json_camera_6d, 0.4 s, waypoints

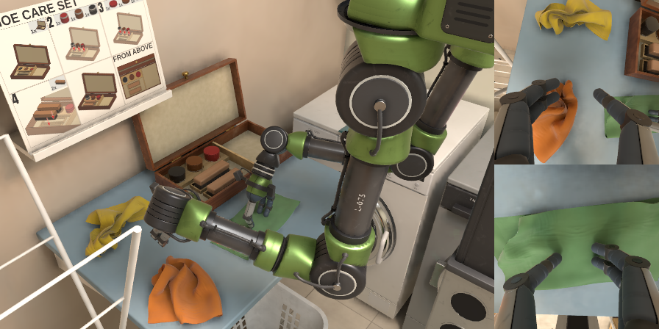R 29 149 1350, -4 79 61, 54 -50 68, 44, tips 0 -31 145, 12 30 147, -12 30 147. L -180 152 1144, -31 48 82, 60 -57 56, 50, tips 0 34 146, 12 -33 146, -12 -33 147. Base. Camera 1815, -1 -81 -59
{"right": {"position": [0.029, 0.149, 1.350], "rotation": [-0.840, -0.355, 0.411, 0.542, -0.498, 0.677], "gripper": 0.044, "thumb": [0.000, -0.031, 0.145], "index": [0.012, 0.030, 0.147], "middle": [-0.012, 0.030, 0.147]}, "left": {"position": [-0.180, 0.152, 1.144], "rotation": [-0.735, -0.669, 0.112, 0.605, -0.571, 0.555], "gripper": 0.050, "thumb": [0.000, 0.034, 0.146], "index": [0.012, -0.033, 0.146], "middle": [-0.012, -0.033, 0.147]}, "base": [0.000, 0.000, 0.000]}

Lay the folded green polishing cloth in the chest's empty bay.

{"right": {"position": [0.029, 0.154, 1.354], "rotation": [-0.840, -0.355, 0.411, 0.542, -0.498, 0.677], "gripper": 0.044, "thumb": [0.000, -0.031, 0.145], "index": [0.012, 0.029, 0.147], "middle": [-0.012, 0.030, 0.147]}, "left": {"position": [-0.180, 0.152, 1.144], "rotation": [-0.735, -0.669, 0.112, 0.605, -0.571, 0.555], "gripper": 0.050, "thumb": [0.000, 0.035, 0.145], "index": [0.012, -0.034, 0.146], "middle": [-0.012, -0.034, 0.146]}, "base": [0.000, 0.000, 0.000]}
